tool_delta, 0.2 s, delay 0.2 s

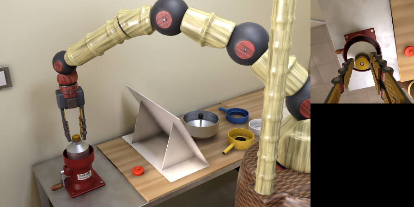R -316 651 1136, 0 100 0, 93 0 36, 38. Camera 1656, -1 43 90, 100 3 0

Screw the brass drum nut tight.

R499500499499500429479
